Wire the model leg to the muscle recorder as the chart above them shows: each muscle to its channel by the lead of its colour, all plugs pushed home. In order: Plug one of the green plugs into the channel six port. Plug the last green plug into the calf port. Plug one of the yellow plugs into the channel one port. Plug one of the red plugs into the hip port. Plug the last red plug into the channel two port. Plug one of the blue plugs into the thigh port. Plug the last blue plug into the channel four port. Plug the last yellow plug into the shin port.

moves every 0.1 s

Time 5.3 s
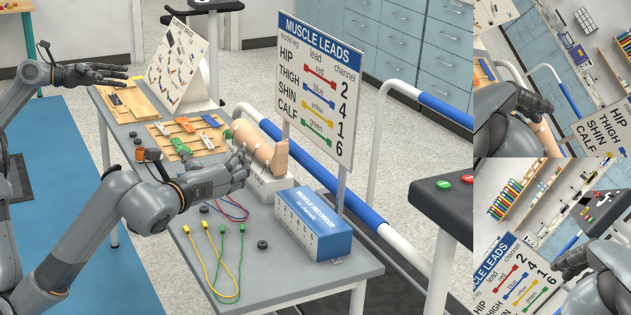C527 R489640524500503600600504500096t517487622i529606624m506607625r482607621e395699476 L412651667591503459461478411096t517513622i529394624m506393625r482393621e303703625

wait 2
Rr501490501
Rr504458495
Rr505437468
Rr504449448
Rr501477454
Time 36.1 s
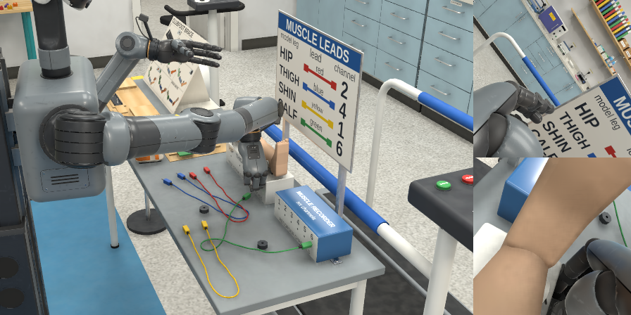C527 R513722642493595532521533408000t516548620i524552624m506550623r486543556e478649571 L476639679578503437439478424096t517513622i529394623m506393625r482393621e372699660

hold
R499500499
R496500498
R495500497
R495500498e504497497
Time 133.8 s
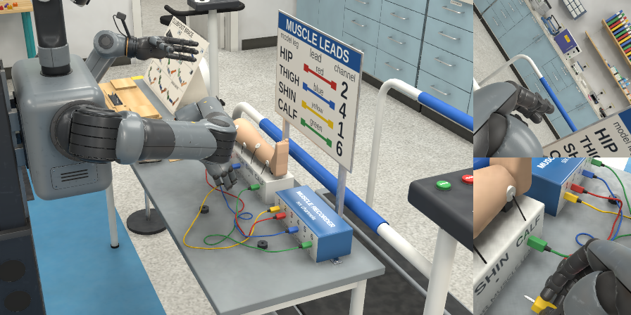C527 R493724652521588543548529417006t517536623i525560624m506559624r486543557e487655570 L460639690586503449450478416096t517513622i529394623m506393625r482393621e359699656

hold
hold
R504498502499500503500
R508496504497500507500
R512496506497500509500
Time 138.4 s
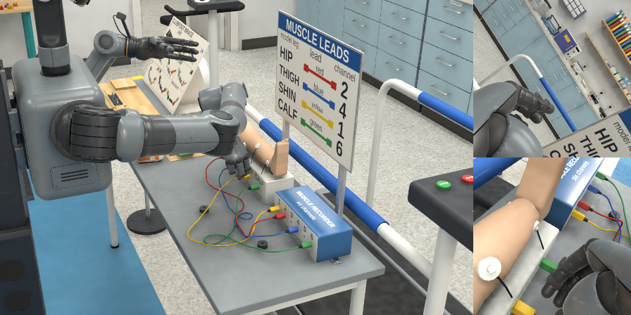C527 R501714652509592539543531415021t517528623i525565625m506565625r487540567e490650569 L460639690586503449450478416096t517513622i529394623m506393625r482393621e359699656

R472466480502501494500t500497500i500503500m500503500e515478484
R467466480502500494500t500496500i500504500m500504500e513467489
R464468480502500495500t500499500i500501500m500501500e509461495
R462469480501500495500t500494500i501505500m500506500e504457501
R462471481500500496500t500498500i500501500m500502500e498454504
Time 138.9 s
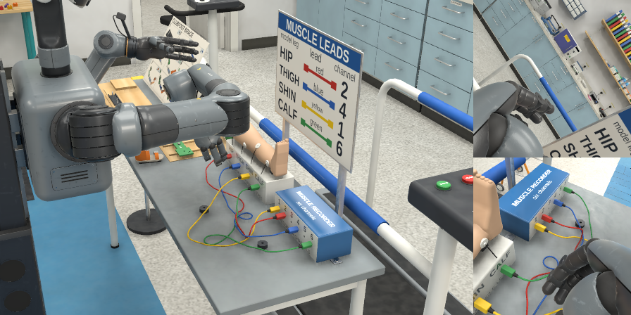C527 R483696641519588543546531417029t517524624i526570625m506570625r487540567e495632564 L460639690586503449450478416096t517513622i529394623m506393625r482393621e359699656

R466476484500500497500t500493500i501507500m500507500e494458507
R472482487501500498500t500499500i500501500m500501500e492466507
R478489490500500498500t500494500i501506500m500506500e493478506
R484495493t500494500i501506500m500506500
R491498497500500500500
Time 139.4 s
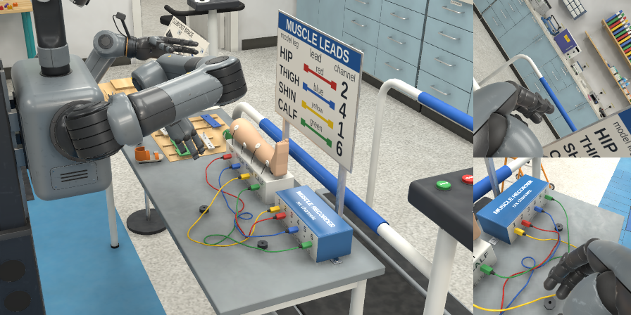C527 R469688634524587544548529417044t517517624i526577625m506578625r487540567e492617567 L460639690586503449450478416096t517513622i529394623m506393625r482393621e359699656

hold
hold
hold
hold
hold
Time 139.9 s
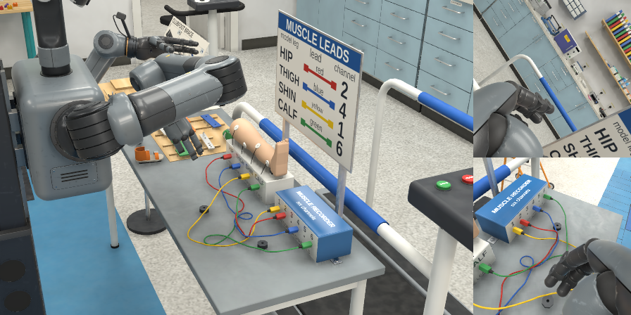C527 R469687634524586544548530417050t517514624i527580625m506580625r487540567e492617567 L460639690586503449450478416096t517513622i529394623m506393625r482393621e359699656

hold
hold
hold
hold
hold
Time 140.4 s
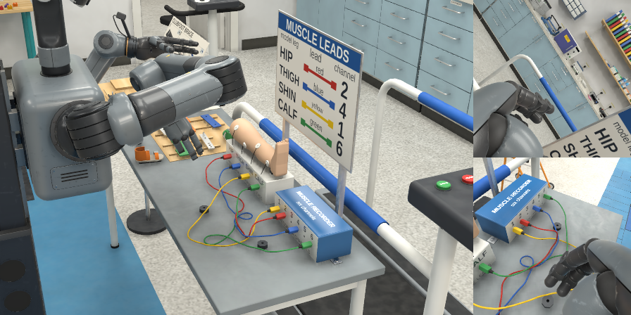C527 R469687634524586544548530417050t517514624i527580625m506580625r487540567e492617567 L460639690586503449450478416096t517513622i529394623m506393625r482393621e359699656

done
